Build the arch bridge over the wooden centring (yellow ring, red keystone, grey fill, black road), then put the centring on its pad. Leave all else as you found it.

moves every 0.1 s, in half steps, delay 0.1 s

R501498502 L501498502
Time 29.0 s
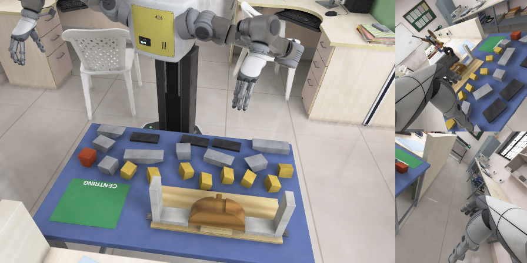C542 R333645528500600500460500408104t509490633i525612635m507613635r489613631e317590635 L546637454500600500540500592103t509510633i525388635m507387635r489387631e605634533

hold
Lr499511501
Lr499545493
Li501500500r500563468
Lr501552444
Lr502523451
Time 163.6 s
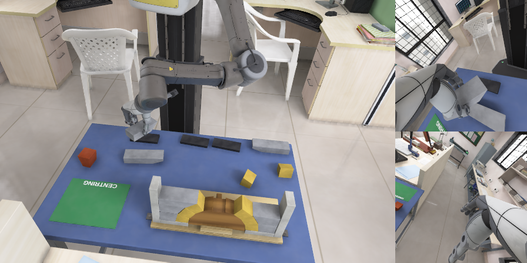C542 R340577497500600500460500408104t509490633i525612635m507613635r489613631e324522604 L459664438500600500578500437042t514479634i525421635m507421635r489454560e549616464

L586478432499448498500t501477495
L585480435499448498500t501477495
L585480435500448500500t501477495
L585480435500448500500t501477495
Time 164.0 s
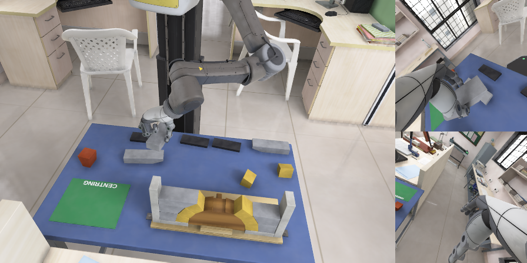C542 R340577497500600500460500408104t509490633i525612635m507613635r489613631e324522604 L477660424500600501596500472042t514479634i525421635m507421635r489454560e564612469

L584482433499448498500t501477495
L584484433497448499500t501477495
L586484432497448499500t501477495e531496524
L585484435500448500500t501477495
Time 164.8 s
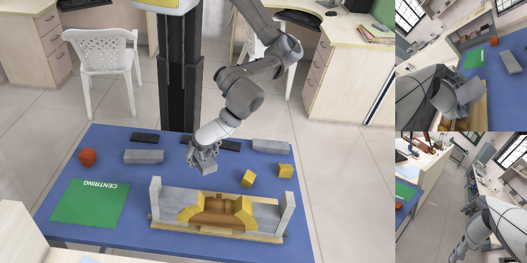C542 R340577497500600500460500408104t509490633i525612635m507613635r489613631e324522604 L514655394500600501587500549042t514479634i525421635m507421635r489454560e580608479

L584492433499446498500t501477495
L585494435499444498500t501477495
L583496436497444499500t501477495
L581502439497444499500t501477495
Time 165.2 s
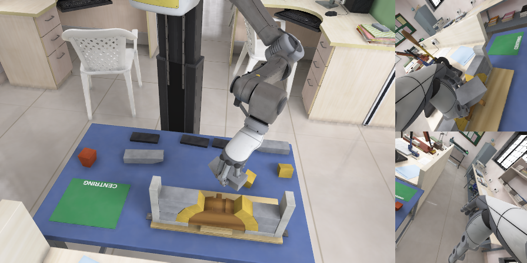C542 R340577497500600500460500408104t509490633i525612635m507613635r489613631e324523604 L530654381500600502565499576042t514479634i525421635m507421635r489454560e581608479

L578512443499444498500t501477495
L572522449500446496500t501477495
L558530461498454497500t501477495
L541534475499464498500t501477495
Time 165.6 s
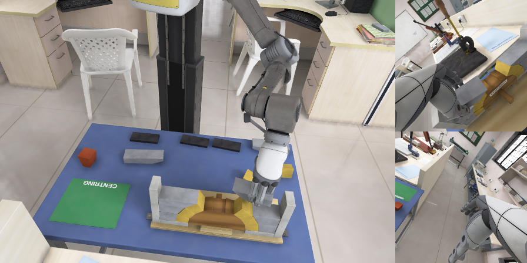C542 R340577497500600500460500408104t509490633i525612635m507613635r489613631e324522604 L549658367499600502525499597042t514479634i525421635m507421635r489454560e577610477

L524530489499480498500t501477495
L508520498499492498500t501477495
L501510502t501477495
Lt501477495
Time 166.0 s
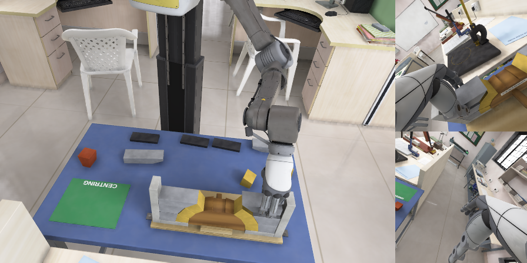C542 R340577497500600500460500408104t509490633i525612635m507613635r489613631e324522604 L554664364499600501511499599042t514479634i525421635m507421635r489454560e572613476

L499496503499500498500t501477495
Lt501477495
Lt501477495
Lt501477495
Lt501477495
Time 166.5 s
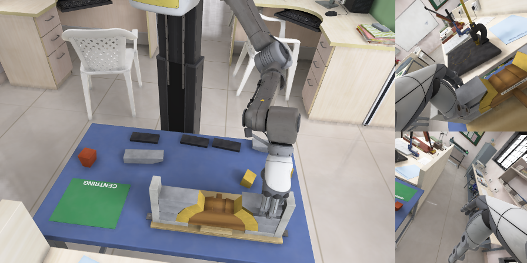C542 R340577497500600500460500408104t509490633i525612635m507613635r489613631e324522604 L554665364500600501511499599042t514479634i525421635m507421635r489454560e572613476

L497494504t501477495
L497492504t501477495
Lt501477495
L499494503t501477495
Lt501477495
Lt501477495
L501496502498500501500t501477495
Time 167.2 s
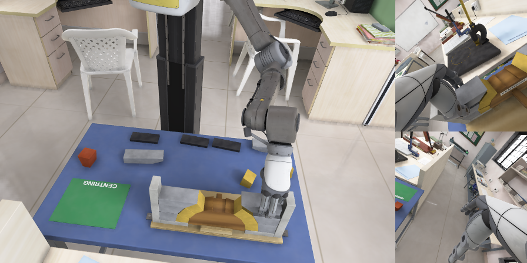C542 R340577497500600500460500408104t509490633i525612635m507613635r489613631e324522604 L554664364500600501511499599042t514479634i525421635m507421635r489454560e572613476

L505500502497500502500t501477495
L506504503497500502500t501477495
L505508502t501477495
L504510503t501477495
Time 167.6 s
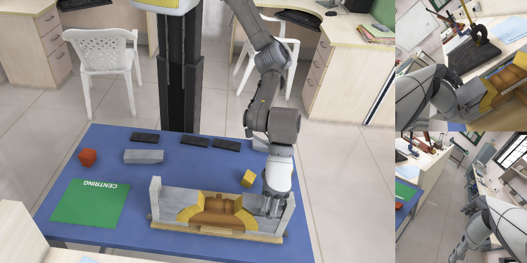C542 R340577497500600500460500408104t509490633i525612635m507613635r489613631e324522604 L554666364499600499511501599042t514479634i525421635m507421635r489454560e572614477

L501506502t501477495
L501502502t501477495
Lt501477495
Lt501477495
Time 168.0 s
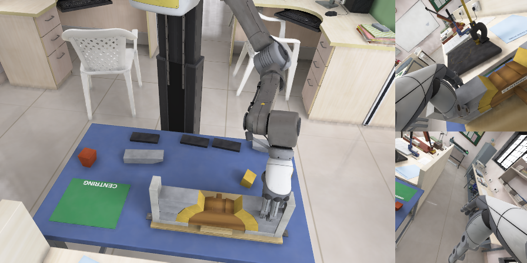C542 R340577497500600500460500408104t509490633i525612635m507613635r489613631e324522604 L555668364499600499511501599042t514479634i525421635m507421635r489454560e571614477

Lt501477495
Lt501477495
L499496503t500488498i499506499m500506498
Lt500501500i500501500m500501500
Li500499500m500499500
hold
Lt500499500i500499500m500499500
Lt500501500i500499500m500499500
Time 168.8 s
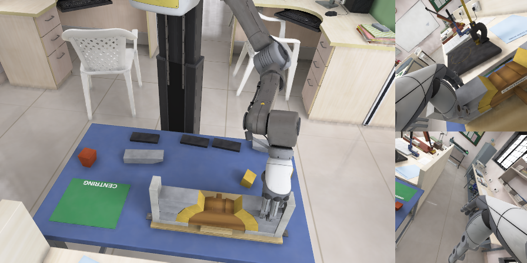C542 R340577497500600500460500408104t509490633i525612635m507613635r489613631e324522604 L555668364499600499511501599046t513482634i525419635m507419636r489454560e571614477

Lt499504500i500495500m500495500
Lt499508500i500492500m500491500r500502505
Lt499509500i500489500m500489500r500501506
Lr500501506
Lr500501506
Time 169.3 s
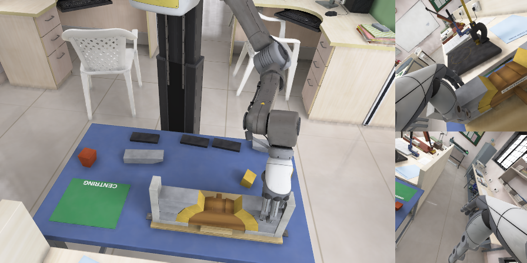C542 R340577497500600500460500408104t509490633i525612635m507613635r489613631e324523604 L555668364499600499511501599062t512489634i526411635m507410636r489455564e571614477

hold
L501494502r500501503
L501482502
L502464503498504501500r500500501
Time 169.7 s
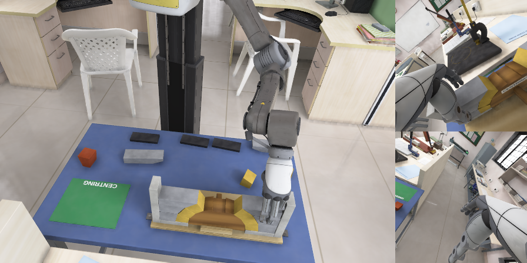C542 R340577497500600500460500408104t509490633i525612635m507613635r489613631e324523604 L555668364499600499511501599068t512492634i526407635m507407636r489456570e571614477

L504444507498512501500
L514446524501526502500
L533468551503542505500
L547492572504554507500e567462538
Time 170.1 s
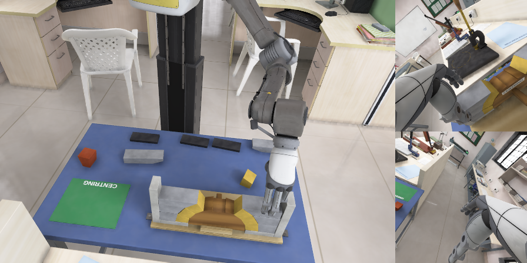C542 R340577497500600500460500408104t509490633i525612635m507613635r489613631e324522604 L556658366499600499521501598069t512492634i526407635m507407636r489456571e578610478

L553506583504560507500
L553516587504560507500
L554522589506558506500
L554524589506560506500
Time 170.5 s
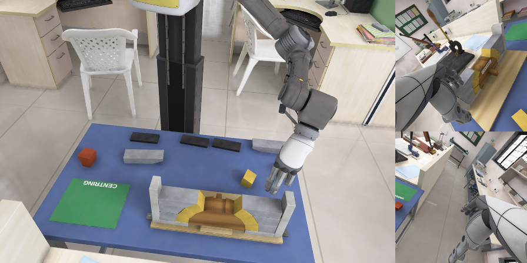C542 R340577497500600500460500408104t509490633i525612635m507613635r489613631e324522604 L566659382495600502558501581069t512492634i526407635m507407636r489456571e591602487

L554526589507560505500
L552530590509560504500
L552534590509560504500
L550540587508558502500
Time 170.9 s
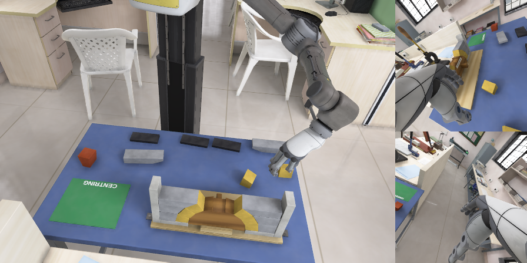C542 R340577497500600500460500408104t509490633i525612635m507613635r489613631e324523604 L577665401495599509587500549069t512492634i526407635m507407636r489456571e596598491

L548548583508558502500
L541554571507554501500
L529558552507546501500
L517554534506532499500
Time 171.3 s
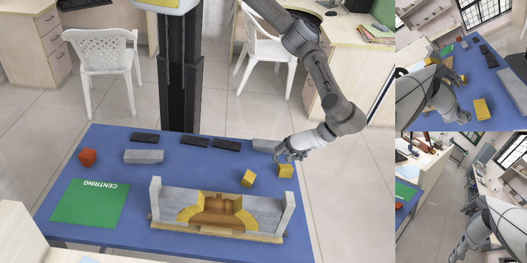C542 R340577497500600500460500408104t509490633i525612635m507613635r489613631e324523604 L587675418498599514600501509069t512492634i526407635m507407636r489456571e595599489

L507540517503516498500
L502522508502506499500
L500506504
hold
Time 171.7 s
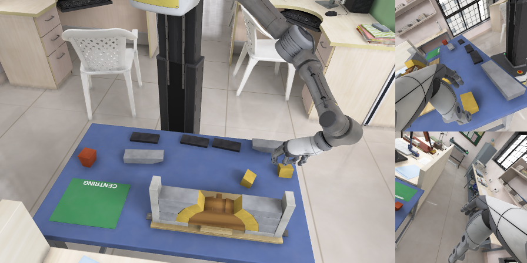C542 R340577497500600500460500408104t509490633i525612635m507613635r489613631e324523604 L590684422500599517600501494069t512492634i525407635m507407636r489456571e589601483

hold
hold
hold
hold
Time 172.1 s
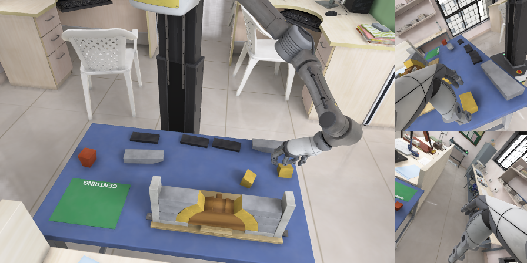C542 R340577497500600500460500408104t509490633i525612635m507613635r489613631e324523604 L590684422500599517600501494069t512492634i525407635m507407636r489456571e589602483

L501500502
L501500502
hold
L498498501
hold
L499500503t500498500i500502500m500502500
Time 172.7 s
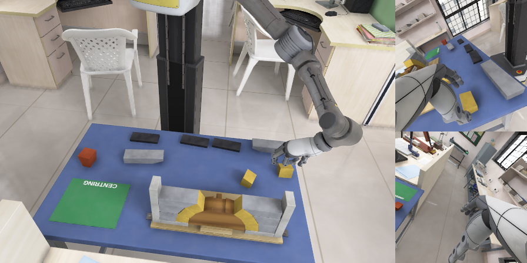C542 R340577497500600500460500408104t509490633i525612635m507613635r489613631e324523604 L590684422500599517600501494069t512492634i525407635m507407636r489456571e589602483

L499506503t501495500i500505500m500505500
L499516503t501492500i500509500m500509500
L498532501t502490500i500510500m500510500
L498542501t502489500i500511500m500511499
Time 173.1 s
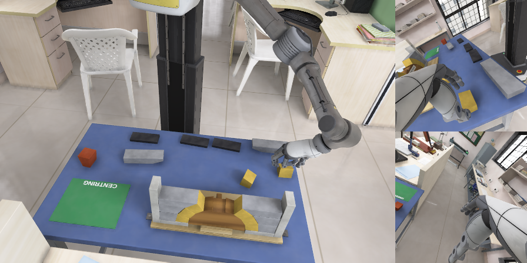C542 R340577497500600500460500408104t509490633i525612635m507613635r489613631e324523604 L590687422500599517600501494056t513486634i525414635m507413636r489456571e587602482

L500536500t502490500i500505500m500506499
L499524503t500502500i500501500m500502500
L499510503501502497500t500494499i500503499m499504499r500500499
Lt501485497i499508499m499508498r500500497
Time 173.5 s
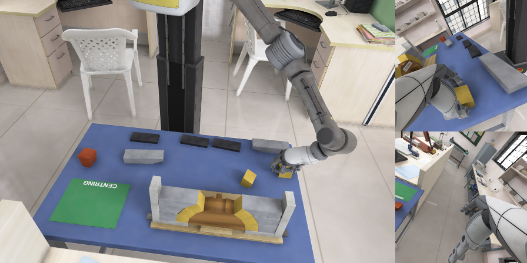C542 R340577497500600500460500408104t509490633i525612635m507613635r489613631e324523604 L590694422500598517600501494046t513481634i526420635m507419635r489456571e580604475

Lt502477495i499511498m499510497
Lt501478495r500500497
Lt502477495i499512498m500512497r500500497
L499498503t501477495r500500497
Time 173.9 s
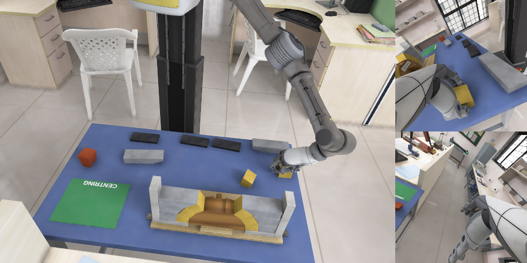C542 R340577497500600500460500408104t509490633i525612635m507613635r489613631e324523604 L590695422501598518600500493042t514479634i526421635m507421635r489456568e579604474

L499496503t501477495r500500497
L499488503t501477495r500499497
L501476502498498501500t501477495r500499497
L501452502496496500500t501477495r500499497
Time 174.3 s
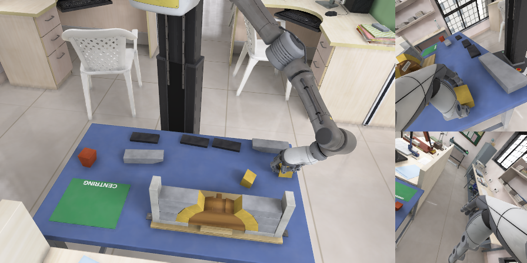C542 R340577497500600500460500408104t509490633i525612635m507613635r489613631e324523604 L590693422501598518600500494042t514480634i526421635m507421635r489456563e580604475

L499430503495492498500t501477495r500499498
L484414493487480501500t501477495
L467410477478468501500t501477495r500498499
L446420461471458498500t501477495e554482580
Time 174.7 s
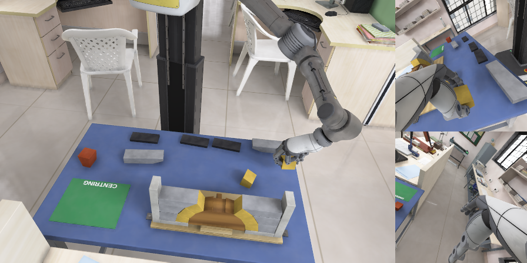C542 R340577497500600500460500408104t509490633i525612635m507613635r489613631e324523604 L588679420501599511600499504042t514480634i526421635m507421635r489454561e593601489

L431434449469454497500t501477495
L422446442467452493500t501477495
L421454441467450491500t501477495
L420460439468452488500t501477495e485538522
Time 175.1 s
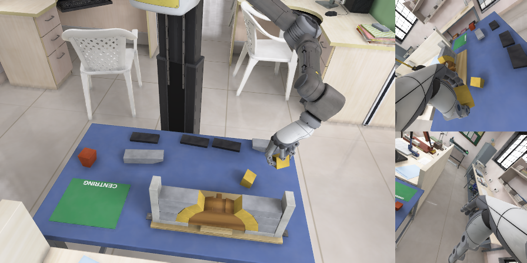C542 R340577497500600500460500408104t509490633i525612635m507613635r489613631e324523604 L574666408506599490593498537042t514480634i526421635m507421635r489453560e601599504

L418462438469452485500t501477495e460562506
L414464436470452482500t501477495e431586490
L413468434470452480500t501477495e402600472
L412474432471452477500t501477495e378598453
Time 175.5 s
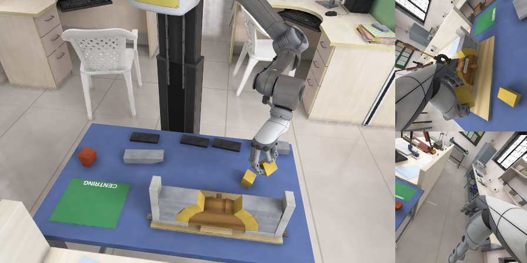C542 R340577497500600500460500408104t509490633i525612635m507613635r489613631e324523604 L557659394524594475574498567042t514480634i526422635m507421635r489453560e594611505

L414476431474452473500t501477495e361584440
L415480433479452470500t501477495
L416488435482452471500t501477495
L422500438485452469500t501477495
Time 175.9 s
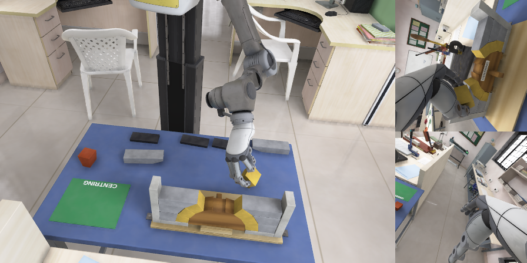C542 R340577497500600500460500408104t509490633i525612635m507613635r489613631e324523604 L541655379551583475545499589042t514480634i526421635m507421635r489453560e566628493

L429514441487454468500t501477495
L445532455491462471500t501477495
L466544468495472478500t501477495
L490538485495484487500t501477495
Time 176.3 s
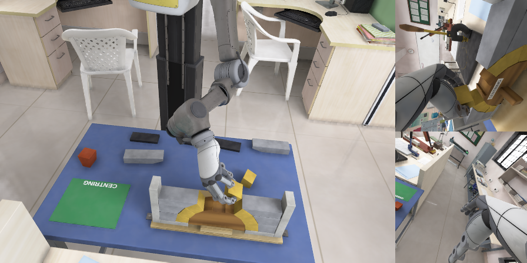C542 R339577497500600500460500408104t509490633i525612635m507613635r489613631e324522604 L529660369572569489516500599042t514480634i526421635m507421635r489453560e538630478

L502526495497494495500t501477495
L504512500499498498500t501477495
L501502502t501477495
Lt501477495
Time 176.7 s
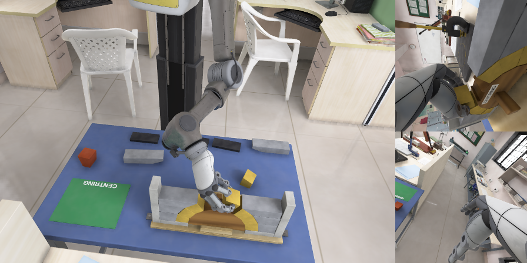C542 R340577497500600500460500408104t509490633i525612635m507613635r489613631e324522604 L529665367575565492510501600042t514480634i526421635m507421635r489453560e532629475

L501498502t501477495
L503498501t501477495
L507504501498502501500t501477495
L511512499497502499500t501477495
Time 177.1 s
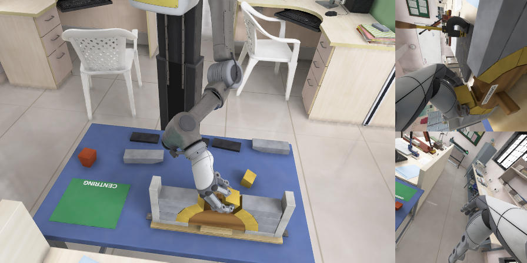C542 R340577497500600500460500408104t509490633i525612635m507613635r489613631e324522604 L529665367575565492510501599042t514480634i526421635m507421635r489453560e532629475

L511512499497502499500t501477495
L507508501t501477495
L505504502t501477495
Lt501477495
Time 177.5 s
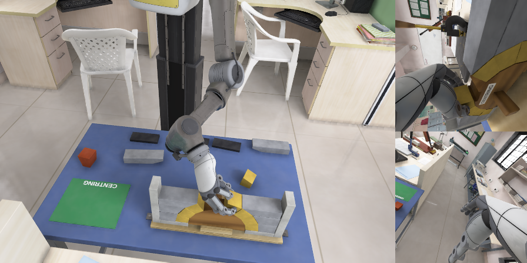C542 R340577497500600500460500408104t509490633i525612635m507613635r489613631e324522604 L531667367575565490511502599042t514480634i526421635m507421635r489453560e533630475

Lt501477495
Lt501477495
Lt501477495
Lt501477495
Lt501477495
Lt501477495
Lt501477495
Lt501477495
Lt501477495
Lt501477495
L504498503t500488498i499506499m500506499
Lt500499500i500501500m500501500
Lt500501500i500499500m500499500
hold
Lt500500499i500499500m500499500
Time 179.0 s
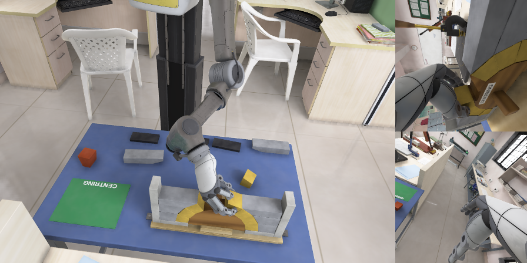C542 R340577497500600500460500408104t509490633i525612635m507613635r489613631e324522604 L531668367575565490512502599046t513482634i526420636m507420636r489453560e533630475

Li500499500m500499500
Lt499504500i500495500m500495500
Lt499508501i500491500m500492500r500502505
Lt498510501i500489500m500489500
Li500492500r500501506
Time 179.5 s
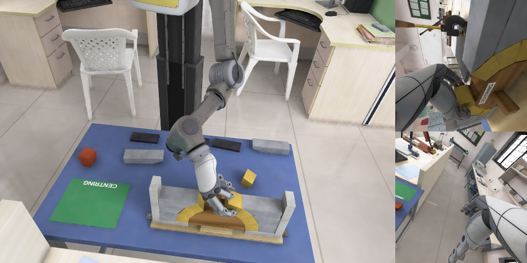C542 R340577497500600500460500408104t509490633i525612635m507613635r489613631e324522604 L531668367575565490512502599058t512488634i526413636m507413636r489454563e533630475

Lt500502500r500501506
hold
L501494502m499499500r500501503
L501484502r500501502
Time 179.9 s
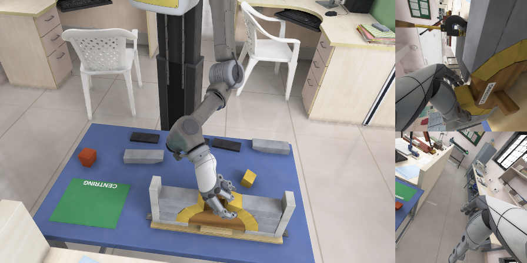C542 R340577497500600500460500408104t509490633i525612635m507613635r489613631e324522604 L531667367575565490512502599068t512492634i526407636m507407636r489456570e533630475

L503466501
L503444501
L509434516501504502500
L522434543501512506500e552510528
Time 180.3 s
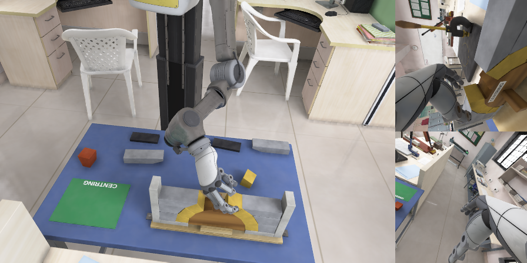C542 R340577497500600500460500408104t509490633i525612635m507613635r489613631e324522604 L531659367575565489512502599068t512491634i526407636m506406636r489457571e534629475

L538458568502516508500
L548494587502518508500
L553522596504520507500
L551538595504520507500
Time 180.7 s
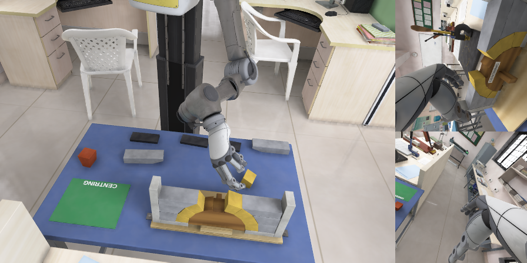C542 R340577497500600500460500408104t509490633i525612635m507613635r489613631e324522604 L538653382569569481525502597068t512491634i526407636m506406636r489457571e548633487

L549546592504518507500
L547554588504518507500
L543562581506516506500
L541570573506516506500e552490586
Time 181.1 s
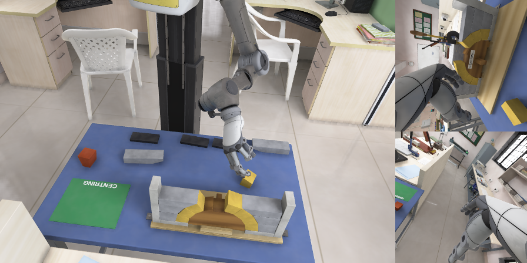C542 R340577497500600500460500408104t509490633i525612635m507613635r489613631e324522604 L548664401563573473538501592068t512491634i526407636m506406636r489457571e564636510

L532574558504514507500e539490570
L521572538503510505500e516496546
L512558521e500502525
L505540509501502502500e492504511
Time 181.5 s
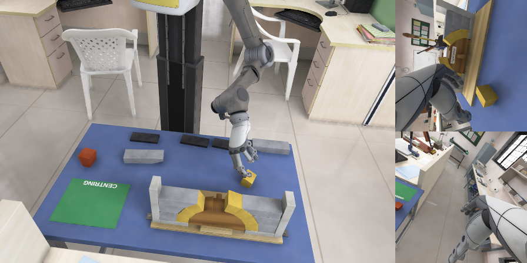C542 R340577497500600500460500408104t509490633i525612635m507613635r489613631e324523604 L553679411557576470546500589068t512491634i526407636m506406636r489457571e572634526

L500522504
hold
L503500501
hold
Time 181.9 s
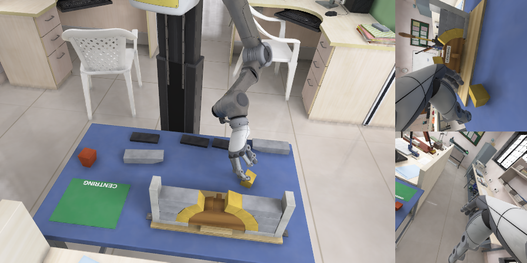C542 R340577497500600500460500408104t509490633i525612635m507613635r489613631e324523604 L553683412557577470547500588068t512491634i526407636m506406636r489457571e571635528

hold
hold
hold
L500498500
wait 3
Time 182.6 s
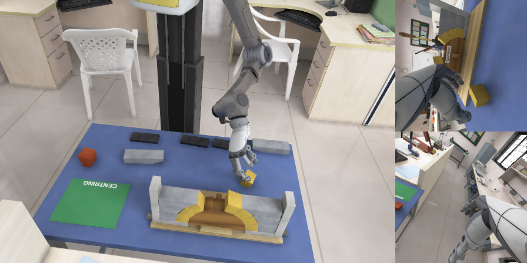C542 R340577497500600500460500408104t509490633i525612635m507613635r489613631e324523604 L553683411557577470547500588068t512491634i526407636m506406636r489457571e571635527

L501510502t500498500i500503500m500504500
L501522502t501494500i500506500m500507500
L501538502t501491500i500509500m500510500
L500548500t502489500i500510500m500510500
